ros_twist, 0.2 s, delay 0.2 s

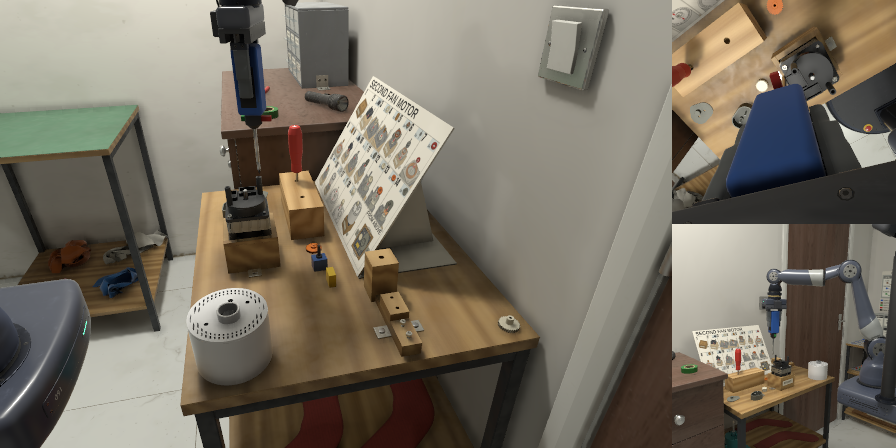R 463 279 314, 0 1 -100, -29 -96 -1, 42. Base. Camera 435 -463 468, 20 85 -50, 97 -23 -1

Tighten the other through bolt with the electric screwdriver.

twist: {linear: {x: 0.003, y: -0.003, z: -0.042}, angular: {x: 0.00, y: 0.00, z: 0.00}}
gripper: {position: 0.032}
cmd_vel: {linear: {x: 0.000, y: 0.000}, angular: {z: 0.00}}
